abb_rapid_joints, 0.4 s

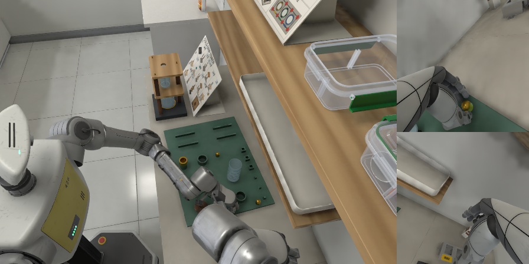R joints 92 58 -47 87 -107 96 -135, 657 -171 529, 0 0 -100, 100 0 0, 104, tips 9 -10 133, 25 112 135, 7 113 135, -11 113 131. L joints 28 32 -45 105 19 -70 42, 638 146 34, 0 0 -100, -97 25 0, 27, tips 15 -28 134, 26 -71 136, 7 -72 135, -11 -44 72. Torso joints 797. Base. Camera 510 -342 1200, 1 62 -78, 100 -1 0
T_ROB_R: MoveAbsJ [92.4,58.1,-47.4,87.1,-106.5,96.4,-134.8], vmax, fine, tool0;
T_ROB_R: g_MoveTo 103.7;
T_ROB_R: Set_thumb [8.8,-9.9,133.1];
T_ROB_R: Set_index [24.9,112.2,134.9];
T_ROB_R: Set_middle [6.5,112.7,135.3];
T_ROB_R: Set_ring [-11.4,113.1,131.3];
T_ROB_L: MoveAbsJ [28.5,32.3,-44.9,104.6,18.9,-70.5,42.3], vmax, fine, tool0;
T_ROB_L: g_MoveTo 27.4;
T_ROB_L: Set_thumb [14.8,-27.8,134.0];
T_ROB_L: Set_index [25.7,-71.2,135.5];
T_ROB_L: Set_middle [7.0,-71.7,135.4];
T_ROB_L: Set_ring [-10.8,-43.6,71.7];
Set_torso [797.1];
Set_base [0.0,0.0,0.0];

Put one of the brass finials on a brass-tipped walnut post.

T_ROB_L: MoveAbsJ [28.0,32.1,-45.1,103.8,18.4,-69.4,42.1], vmax, fine, tool0;
T_ROB_L: g_MoveTo 25.5;
T_ROB_L: Set_thumb [15.0,-29.5,133.9];
T_ROB_L: Set_index [24.8,-71.3,135.6];
T_ROB_L: Set_middle [6.0,-71.5,135.4];
T_ROB_L: Set_ring [-10.8,-43.6,70.9];
Set_base [-0.1,0.2,0.0];
